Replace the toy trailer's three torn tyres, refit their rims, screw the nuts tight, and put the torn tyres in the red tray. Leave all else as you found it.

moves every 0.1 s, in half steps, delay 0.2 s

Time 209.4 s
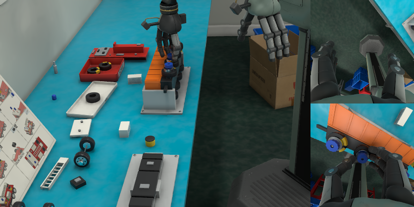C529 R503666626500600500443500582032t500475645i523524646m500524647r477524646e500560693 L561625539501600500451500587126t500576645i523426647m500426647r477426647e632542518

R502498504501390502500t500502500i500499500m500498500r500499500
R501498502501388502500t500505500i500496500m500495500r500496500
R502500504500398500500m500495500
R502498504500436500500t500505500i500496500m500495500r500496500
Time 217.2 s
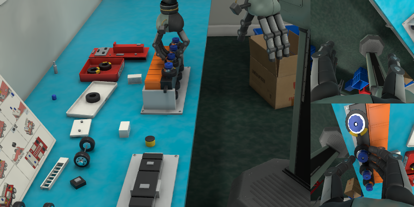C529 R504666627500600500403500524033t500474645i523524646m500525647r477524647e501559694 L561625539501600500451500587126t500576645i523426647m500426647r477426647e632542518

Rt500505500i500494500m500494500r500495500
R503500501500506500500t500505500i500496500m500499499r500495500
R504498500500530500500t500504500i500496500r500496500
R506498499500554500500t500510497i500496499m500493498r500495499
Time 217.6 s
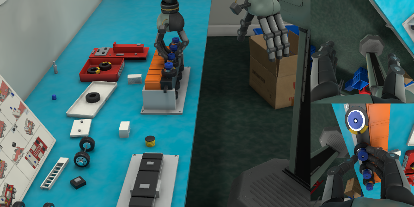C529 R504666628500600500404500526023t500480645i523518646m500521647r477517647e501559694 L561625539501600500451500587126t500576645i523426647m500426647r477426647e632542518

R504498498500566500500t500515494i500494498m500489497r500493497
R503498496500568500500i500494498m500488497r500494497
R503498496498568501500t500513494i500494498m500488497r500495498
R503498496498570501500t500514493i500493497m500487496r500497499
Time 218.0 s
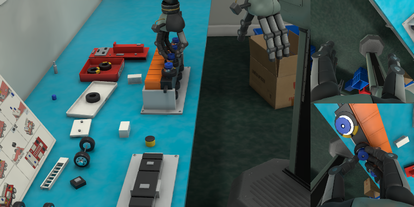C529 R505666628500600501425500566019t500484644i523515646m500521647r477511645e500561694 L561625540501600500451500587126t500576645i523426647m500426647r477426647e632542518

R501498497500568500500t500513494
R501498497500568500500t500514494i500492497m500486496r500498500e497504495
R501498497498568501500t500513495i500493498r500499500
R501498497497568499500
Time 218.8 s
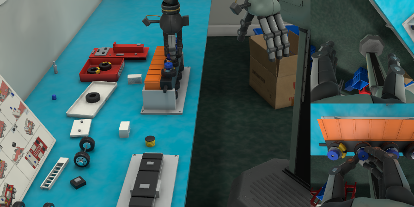C529 R504666626500600500519500598018t500484644i523514646m500520647r477507644e498565693 L561625540501600500451500587126t500576645i523426647m500426647r477426647e632542518

R499498498498570501500r500501500
R497498499498570501500m500488496
R498498501499568498500e497506499
R498498501500568500500
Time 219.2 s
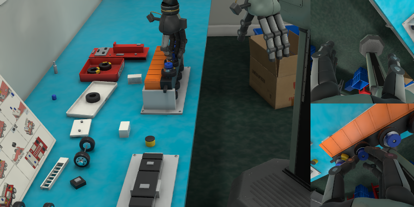C529 R504666625500600500565500576019t500484644i523514646m500520647r477508644e497567693 L561625539501600500451500587126t500576645i523426647m500426647r477426647e632542518

R498498501498568501500
R498498501498568501500t500511495i500495498
R499498503500568500500t500513495i500494498m500487496r500499500
R499498503500570500500e499504498
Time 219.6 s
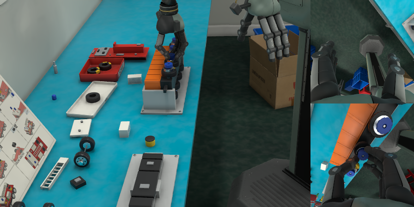C529 R503666625500600500594500534018t500484644i523514646m500520647r477508644e496569694 L561625539501600500451500587126t500576645i523426647m500426647r477426647e632542518

R497498504498570501500t500513494e504490500
R497498504498570501500e506484499
R500498504500568500500
R500498504500568500500
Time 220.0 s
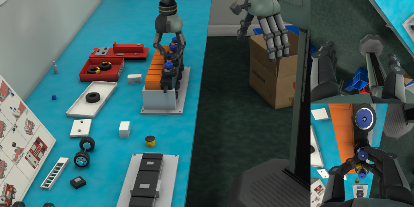C529 R502666625500600500598500483018t500484644i523514646m500520647r477507644e497568694 L561625539501600500451500587126t500576645i523426647m500426647r477426647e632542518

R498498505500570500500
R498498505500570500500t500512495i500496498r500501500e497506504
R501498506500570500500
R501498506500570500500e503492501
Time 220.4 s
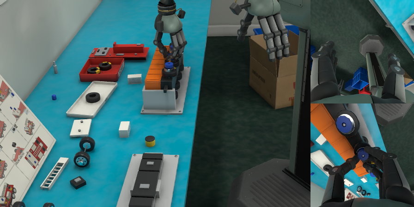C529 R501666626500600500578500437018t500485644i523514646m500521647r477507644e496569695 L561625539501600500451500587126t500576645i523426647m500426647r477426647e632542518

R503498505500570500500e507482497
R502498504501564502500t500513495i500497499m500484495r500499500
R503498501501540502500
R502498499500516500500i500501501m500482494
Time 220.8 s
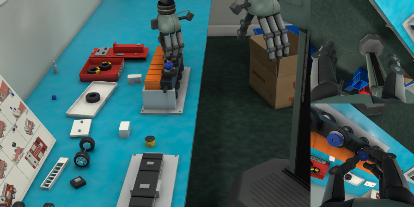C529 R501666627500600500538500407020t500485644i523510644m500522648r477508644e497567695 L561625540501600500451500587126t500576645i523426647m500426647r477426647e632542518

hold
hold
Rt500506498i500501500m500491498
Rt500499500i500500499m500499500
Ri500501500m500501500r500501500
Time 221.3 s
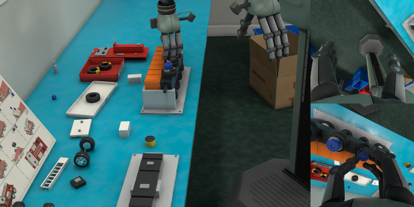C529 R501666627500600500531500405020t500484644i523510645m500522648r477507644e497568696 L561625540501600500451500587126t500576645i523426647m500426647r477426647e632542518

hold
Rt500500499i500502500m500501500r500502500
Rt500499500i500503500m500501500r500502500
R500486500t500496500i500508501m500505500r500506501
R501474497t500491500i500515501m500506499r500513502
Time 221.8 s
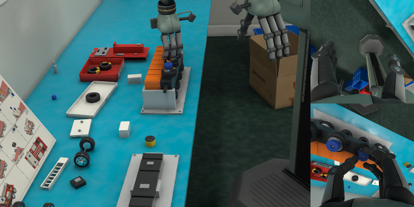C529 R501666627500600500531500405025t500482645i523511645m500524648r477509644e497568695 L561625540501600500451500587126t500576645i523426647m500426647r477426647e632542518

R501466497500498500500t500491500i500516501m500504499r500513502
R501464493500492500500t500494500i500509501m500500499r500511502
R501474484500468500500i500503501m500498499e507480481
R501488475500446500500m500497500e506480471
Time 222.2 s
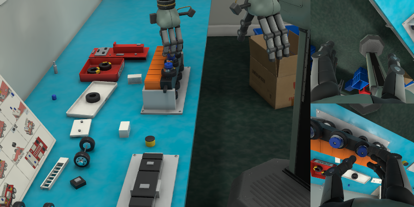C529 R501660626500600500533500406037t500474645i523526646m500528647r477521646e498565696 L561625539501600500451500587126t500576645i523426647m500426647r477426647e632542518

R498494468501436502500r500502500
R499498465500434500500m500498500
R499498465500434500500
R499500465498434501500
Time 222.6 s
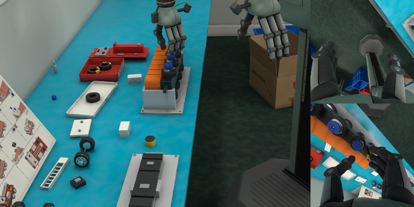C529 R501658619500600501571500430035t500473645i523526647m500526647r477525646e499561689 L561626539501600500451500587126t500576645i523426647m500426647r477426647e632542518

R500500467498434501500
R500504471500438500500e507490463
R500508482501462502500
R501508493
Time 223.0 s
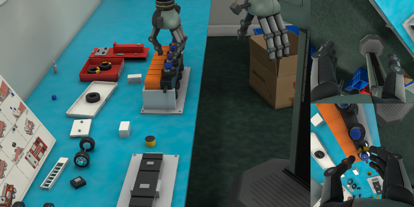C529 R500659612500600500596500471035t500473645i523525647m500525647r477525646e500560681 L561625539501600500451500587126t500576645i523426647m500426647r477426647e632542518

R502506499
hold
hold
hold
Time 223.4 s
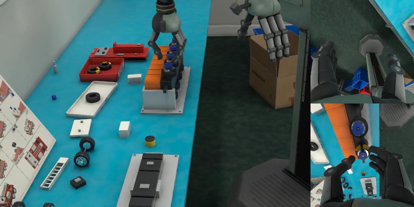C529 R500660610500600500597500477035t500473645i523525647m500525647r477525646e500560679 L561625539501600500451500587126t500576645i523426647m500426647r477426647e632542518

hold
R499506503
R498514501
R498520501
R501522502t500501500i500498500m500498500r500499500
R504518503t500505500i500495500m500495500r500495500
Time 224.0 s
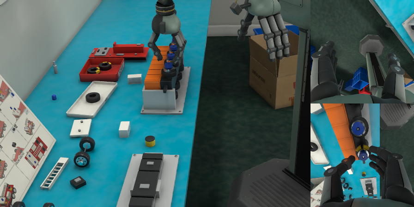C529 R500662610500600500597500477035t500473645i523525647m500525647r477525646e500561678 L561625539501600500451500587126t500576645i523426647m500426647r477426647e632542518

R501512502t500508500i500492500m500491500r500492500
R501504502t500510500m500495500r500490500
Rt500505500i500495500m500500499r500495500
Rt500505500i500495500m500501499r500496500
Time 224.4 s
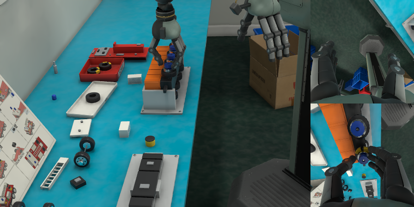C529 R500666610500600500597500477026t500478645i523520647m500522647r477520646e499563678 L561625539501600500451500587126t500576645i523426647m500426647r477426647e632542518

Rt500504498i500498499m500495498r500499499
Rt500512495i500495498m500490498r500495498
Rt500517491i500492496m500486496r500491496
Rt500518492i500492497m500486496r500490497
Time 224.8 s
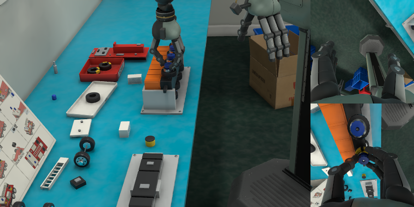C529 R500666610500600500597500477022t500483644i523515646m500522646r477516646e499563678 L561625539501600500451500587126t500576645i523426647m500426647r477426647e632542518

Ri500494498m500485496r500490497
R501498502500496500500t500517492m500484495
R500498500500472500500
R500498500500448500500t500516493
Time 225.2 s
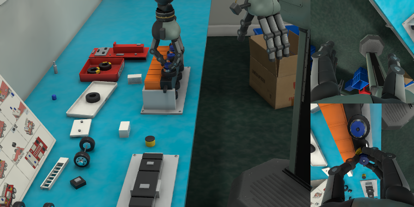C529 R500666610500600500597500477019t500485643i523507643m500521647r477514646e499563678 L561625539501600500451500587126t500576645i523426647m500426647r477426647e632542518

R498498501500436500500
R498498501500434500500e509484491
R498498501501432502500t500517492i500499500m500482495
R500498500501432502500t500518491m500480493
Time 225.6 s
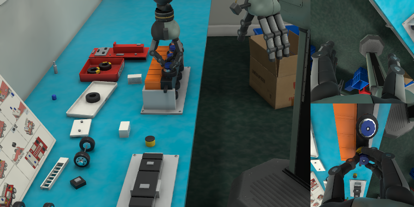C529 R499666610501600500599499515019t500485643i523507643m500522647r477512645e500561677 L561625539501600500451500587126t500576645i523426647m500426647r477426647e632542518

R499498503500432500500t500519491i500498500m500478493r500496498
R499498503500432500500t500518492
R499498503499434503500t500517493m500479493r500497499
R501498502499434503500t500516493i500501500e511484490
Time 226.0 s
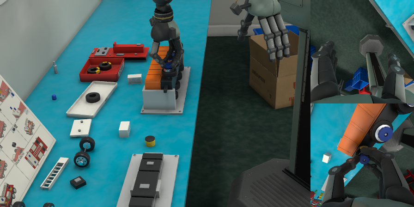C529 R499666609501600500579499561019t500486643i523505643m500523647r477510645e501559675 L561626539501600500451500587126t500576645i523426647m500426647r477426647e632542518

R501498502500432500500t500515494m500480494r500498499e504494494
R501500502500434500500t500514494i500502501m500481494e495508498
R499500503500434500500t500513495i500502501r500499499
R499500503500434500500t500512495i500502501m500482494
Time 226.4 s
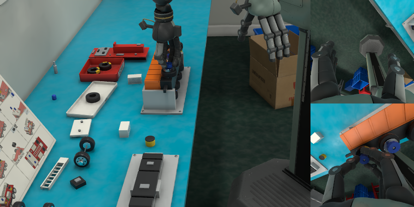C529 R499666608500600500540500592020t500485644i523506643m500522647r477510645e502558674 L561625539501600500451500587126t500576645i523426647m500426647r477426647e632542518

R501500502501434502500e500502496
R501500502501434502500t500512495e495510498
R499500503500434500500i500501500
R499500503500434500500
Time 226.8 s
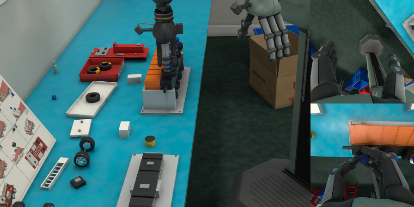C529 R499666607500600500491500600020t500485644i523507644m500522647r477510645e502558674 L561626539501600500451500587126t500576645i523426647m500426647r477426647e632542518

R501500502500434500500
R500500500500434500500e496506497
R501500502500436500500
R501500502500434500500
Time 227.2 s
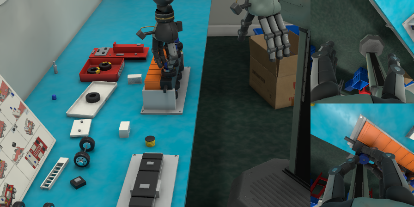C529 R500666607500600500444500583020t500485644i523508644m500522647r477510645e503557673 L561625539501600500451500587126t500576645i523426647m500426647r477426647e632542518

R501500502499434503500
R501500502499434503500e496510500
R501500502500434500500
R501500502500434500500
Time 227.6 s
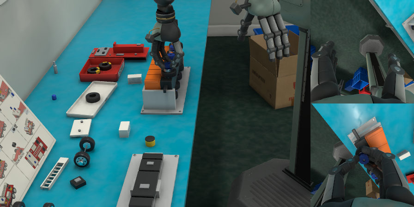C529 R500666607500600500411500546020t500485644i523508644m500522647r477510645e503556673 L561625539501600500451500587126t500576645i523426647m500426647r477426647e632542518

R501500502500434500500
R501500502500438500500t500510496m500486496r500499500
R500500500500462500500t500503499m500495499r500499500
R498500501498486501500t500499500m500501500r500501500
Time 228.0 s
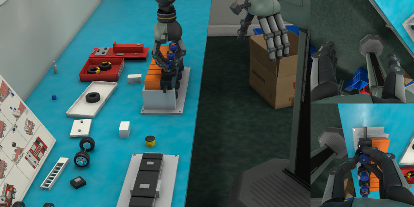C529 R501666607501600500400501499020t500485644i523508644m500522647r477510645e504555672 L561625539501600500451500587126t500576645i523426647m500426647r477426647e632542518

R495500504i500501500
R496500511501508502500i500502500m500501500r500502500
R498500510501546502500t500500499m500501500r500503500
R498500505500588500500t500498499i500504500m500503500r500504500
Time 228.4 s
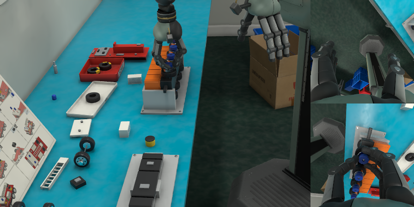C529 R501666608500600500401500487024t500482644i523508644m500523647r477510645e504554673 L561626539501600500451500587126t500576645i523426647m500426647r477426647e632542518

R497500504499608498500t500494500i500510502m500506500r500510501
R498498501497612499500t500492500i500512502m500505499r500510501
R500498500500610500500t500492500i500511502m500502499r500509501e488520503
R501500502500610500500t500496500m500499499
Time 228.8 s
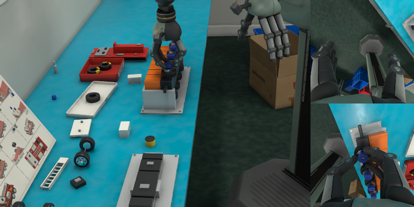C529 R500666608500600500413500549031t500478644i523515645m500527647r477517646e501559675 L561625539501600500451500587126t500576645i523426647m500426647r477426647e632542518

R503498501500610500500t500499501i500504501m500498500
R501498502500610500500m500497500
R499498503500608500500m500497500r500501500e492518502
R499500503500610500500t500501500
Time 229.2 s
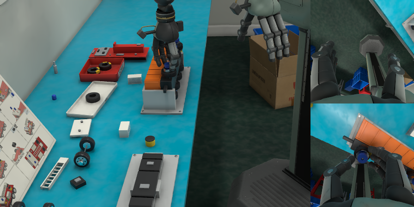C529 R500666608500600500477500597037t500473645i523523646m500527646r477523646e499564676 L561625539501600500451500587126t500576645i523426647m500426647r477426647e632542518

R501500502498610501500
R501500502500608500500e492518502
R499498503499610498500
R501498502499610498500e500500500
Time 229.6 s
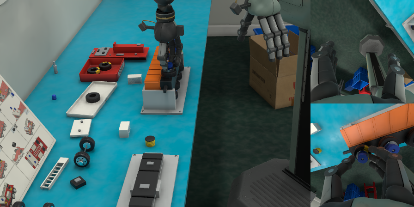C529 R500666608500600500556500583034t500474645i523524646m500525646r477524646e497568677 L561625539501600500451500587126t500576645i523426647m500426647r477426647e632542518

R500500504500612500500e503494496
R502498504500610500500
R504498503500610500500e500500500
R502498504500610500500e503494496
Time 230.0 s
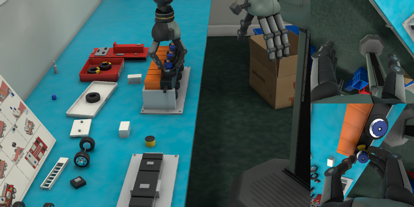C529 R499666608500600500599500514033t500474645i523524646m500525646r477524646e497569678 L561625539501600500451500587126t500576645i523426647m500426647r477426647e632542518

R502498504500610500500
R502500504498610501500e500498500
R502500504500610500500e502494499
R504496503499610498500
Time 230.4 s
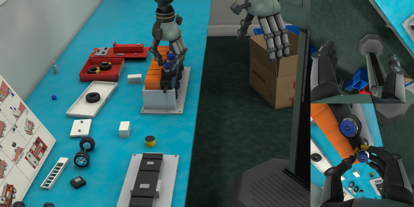C529 R500666609500600500578500437033t500474645i523524646m500525646r477524646e497568678 L561625539501600500451500587126t500576645i523426647m500426647r477426647e632542518

R504498503499610498500e500500500
R501500502500610500500e503492496
R503498501500608500500
R503498501498610501500t500502500i500499500m500499500r500499500e496510500
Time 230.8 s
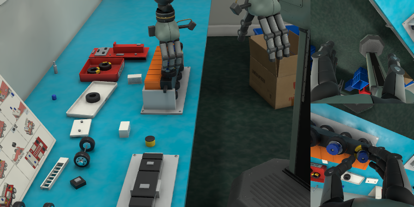C529 R500666609500600500506500400033t500474645i523524646m500525646r477524646e497568678 L561625539501600500451500587126t500576645i523426647m500426647r477426647e632542518

R501500502498610501500t500505500i500495500m500495500r500496500e497506499
R503500501499602498500t500505500
R504498503499564498500t500505500m500495500r500496500
R503498501500522500500t500505500i500496500m500500501r500496500
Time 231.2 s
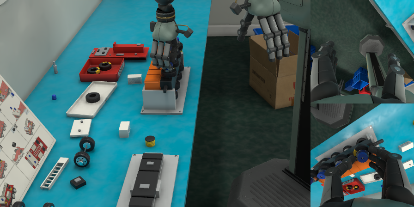C529 R500666609500600500431500428029t500476645i523522646m500522646r477522646e496570678 L561625539501600500451500587126t500576645i523426647m500426647r477426647e632542518

Rt500501500i500500501m500499500r500499500
Rt500511496i500495499m500493498r500496499
R501498502500492500500t500520491i500490496m500487495r500491497
R499498503500454500500t500521491r500491497e505490496
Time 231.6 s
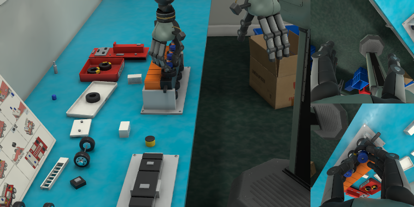C529 R500666609500600500419500442025t500480645i523518647m500522647r477519646e496571678 L561625539501600500451500587126t500576645i523426647m500426647r477426647e632542518

R499498503499414503500t500518493i500493498m500486496r500493498
R498496501499394503500t500514494i500498500r500498500
R497496499500390500500t500512495m500486496e509480491
R497498499502388499500t500510496i500502501m500488497r500502501
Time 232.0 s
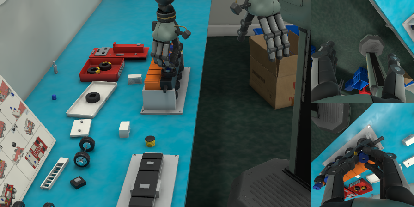C529 R501666609500600500450500413021t500484644i523509643m500523647r477510643e497569678 L561625540501600500451500587126t500576645i523426647m500426647r477426647e632542518

R497498499500390500500t500508497i500503501m500489497r500502501
R499496498500390500500t500507498m500490498r500503501e510478493
R500498500501388502500t500506498i500503501m500489497
R502498499501390502500t500506498
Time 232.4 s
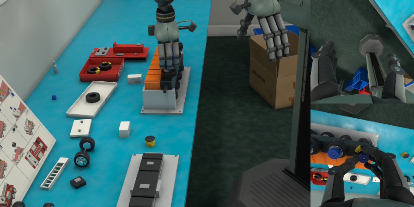C529 R500666609500600500530500405022t500483644i523510644m500523647r477512645e499564677 L561625539501600500451500587126t500576645i523426647m500426647r477426647e632542518

R502498499500392500500i500501501e513478489
R500498500500390500500
R503498501500390500500
R503498501501392502500
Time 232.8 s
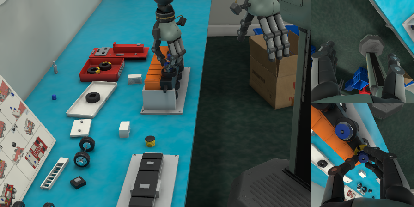C529 R499666609500600500591500457022t500482645i523513645m500522647r477513645e501559675 L561626539501600500451500587126t500576645i523426647m500426647r477426647e632542518

R503498501501392502500e505494491
R503498501500390500500t500506498m500490498
R503498501500390500500
R503498501501390502500r500501501e498502496
